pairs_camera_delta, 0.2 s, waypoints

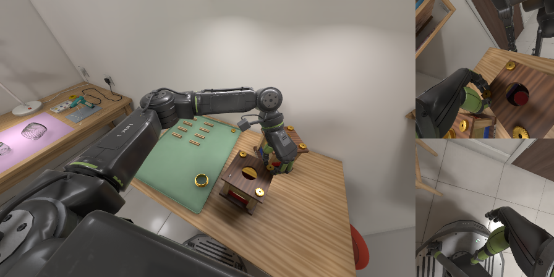R 268 848 554, -37 13 92, 52 85 9, 96, tips 15 -12 123, 21 106 124, 4 106 125, -13 107 122, -28 104 102. L 211 93 465, 0 67 74, -59 -60 54, 17, tips 15 -32 124, 24 -64 125, 6 -64 125, -10 -43 56, -22 -42 51. Base. Head 19 48. Camera 1424, 0 -67 -74

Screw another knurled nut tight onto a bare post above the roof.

R: position x=+0 y=+0 z=+0 rotation rx=+0.1 ry=+0.1 rz=-0.1 index index_x=+0 index_y=+0 index_z=+0 ring ring_x=+0 ring_y=+0 ring_z=+0 | L: position x=-1 y=+1 z=-1 rotation rx=+0.0 ry=+11.0 rz=+12.3 grip=-14 thumb thumb_x=+0 thumb_y=-2 thumb_z=+0 index index_x=+0 index_y=+2 index_z=+0 middle middle_x=+0 middle_y=+1 middle_z=+0 ring ring_x=+0 ring_y=+0 ring_z=+0 little little_x=+1 little_y=+0 little_z=+0 | base forward=+0 left=+0 turn_left=+0.0
